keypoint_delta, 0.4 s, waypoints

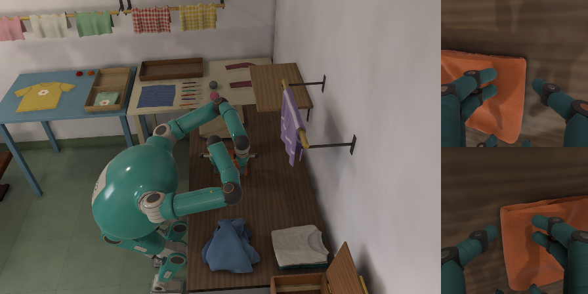R -79 1337 1322, 1 97 25, 4 -25 97, 42, tips 0 -30 145, 12 29 147, -12 30 146. L 48 1336 1314, 1 97 25, -4 25 -97, 43, tips 0 30 145, 12 -30 146, -12 -29 146. Base. Camera 2170, -3 67 74, 100 5 0

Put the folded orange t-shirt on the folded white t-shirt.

R500518505500499499499504491t500501500i500499501m500497500 L500517508500499501499505488t500499500i500502501m500502501 B500500500
